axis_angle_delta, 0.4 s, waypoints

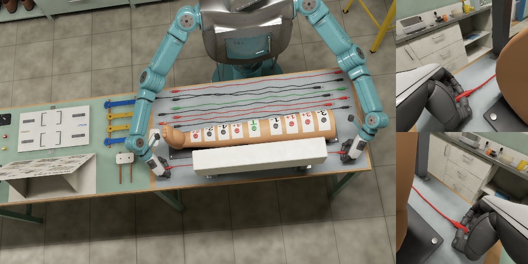R 615 -419 -5, -8 33 -94, 97 25 0, 1, tips 18 35 105, 19 57 107, 6 44 69. L 630 341 -4, -11 -41 -90, -97 26 -1, 1, tips 18 -35 105, 19 -57 107, 7 -43 69. Base. Camera 1070 -81 1808, -32 -10 -94, 8 99 -13

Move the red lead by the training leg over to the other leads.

right position: -0.1 0.1 1.1; rotation: 0.97 0.23 0.00 1.2; gripper: 0.0; thumb: 0.0 0.7 -0.3; index: 0.1 -0.7 -0.3; middle: 0.0 0.0 -0.5
left position: -0.1 -0.2 1.2; rotation: 0.02 0.12 -0.99 0.5; gripper: 0.0; thumb: 0.1 -0.6 -0.3; index: 0.1 0.7 -0.3; middle: 0.0 0.0 -0.5
